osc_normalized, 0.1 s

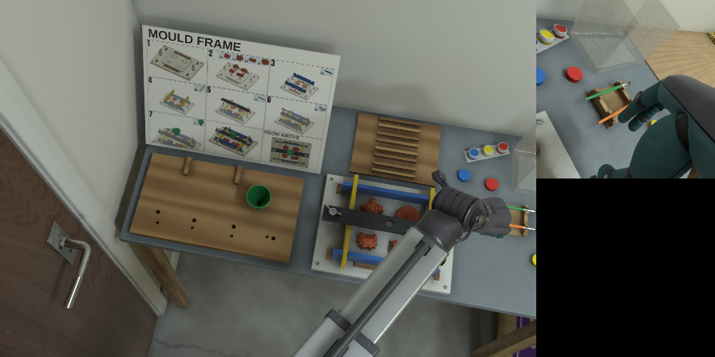R 683 -437 73, 0 0 -100, 45 -89 0, 50, tips 17 14 122, 24 80 123, 6 80 122, -8 31 78, -18 32 70. Base. Camera 165 -93 1318, 40 8 -92, 18 -98 -1

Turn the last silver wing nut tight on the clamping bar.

[-0.034, 0.017, 0.000, 0.000, 0.001, 0.071, -0.04, -0.008, 0.007, -0.002, 0.000, 0.000, 0.000, 0.000, 0.000, 0.000, 0.000, 0.000, 0.000, 0.000, 0.000, 0.000, 0.000, 0.000, 0.000]
